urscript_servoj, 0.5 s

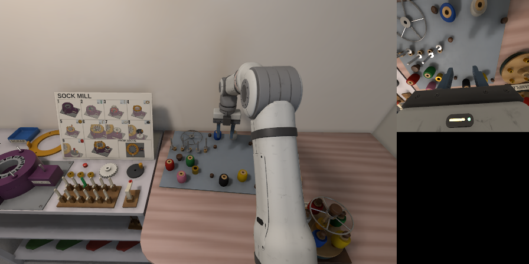R joints -5 40 81 1 65 9, 655 52 146, -11 0 -99, -7 -100 1, 46. Torso joints 481. Base. Camera 8 152 721, 76 2 -65, 3 -100 0
servoj([-0.0834, 0.7064, 1.4191, 0.0107, 1.1302, 0.1509])
rq_move(148)
set_torso([0.481])
set_base([0.000, 0.000, 0.0000])

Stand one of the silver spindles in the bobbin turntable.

servoj([-0.1989, 0.7970, 1.3339, -0.0022, 1.0183, 0.2026])
set_base([0.000, 0.000, 0.0001])
